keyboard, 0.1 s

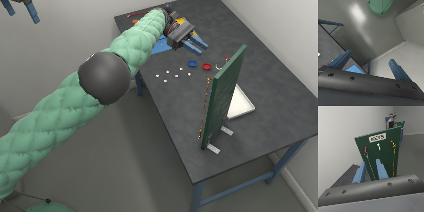R 125 634 722, 76 21 -61, -62 0 -78, 30. L -508 513 799, 0 100 0, -89 0 45, 110. Camera 1063, -4 80 59, 100 5 0

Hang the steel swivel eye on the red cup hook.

esc
